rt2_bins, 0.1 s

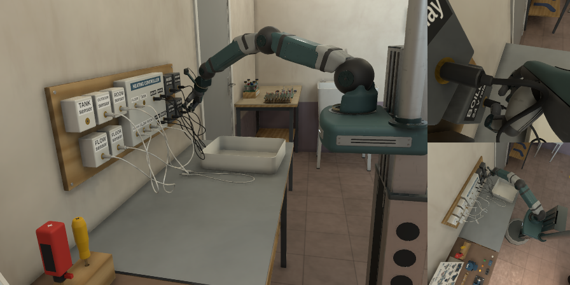R 770 -363 257, 63 33 -71, -2 -90 -44, 9, tips 17 30 105, 18 65 106, 7 43 74. Base. Camera 173 1135 566, 28 -92 -28, -96 -28 -5

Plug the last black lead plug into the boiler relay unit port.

0 113 123 133 128 128 124 240 127 119 131 127 135 131 128 128 131 128 128 128
